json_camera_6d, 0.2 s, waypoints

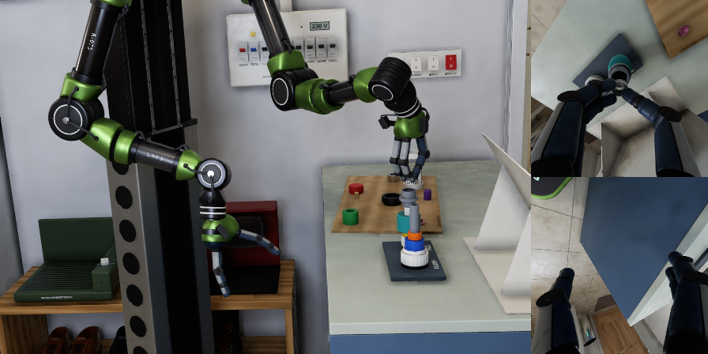R -37 213 1636, 60 78 17, 75 -62 23, 126, tips 0 -75 146, 12 74 147, -12 74 147. L 333 -6 1620, 5 97 25, 77 -20 60, 6, tips 0 12 144, 12 -13 146, -12 -10 145. Base. Camera 1500, -5 -97 -26
{"right": {"position": [-0.037, 0.213, 1.636], "rotation": [-0.283, 0.009, 0.959, 0.751, -0.619, 0.228], "gripper": 0.126, "thumb": [0.000, -0.075, 0.146], "index": [0.012, 0.074, 0.147], "middle": [-0.012, 0.074, 0.147]}, "left": {"position": [0.333, -0.006, 1.620], "rotation": [-0.635, -0.162, 0.755, 0.770, -0.202, 0.605], "gripper": 0.006, "thumb": [0.000, 0.012, 0.144], "index": [0.012, -0.013, 0.146], "middle": [-0.012, -0.010, 0.145]}, "base": [0.000, 0.000, 0.000]}

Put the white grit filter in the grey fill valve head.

{"right": {"position": [-0.037, 0.213, 1.636], "rotation": [-0.283, 0.010, 0.959, 0.751, -0.619, 0.228], "gripper": 0.126, "thumb": [0.000, -0.075, 0.146], "index": [0.012, 0.074, 0.147], "middle": [-0.012, 0.074, 0.147]}, "left": {"position": [0.329, 0.008, 1.629], "rotation": [-0.635, -0.163, 0.755, 0.771, -0.202, 0.605], "gripper": 0.000, "thumb": [0.000, 0.007, 0.142], "index": [0.012, -0.009, 0.144], "middle": [-0.012, -0.008, 0.144]}, "base": [0.000, 0.000, 0.000]}
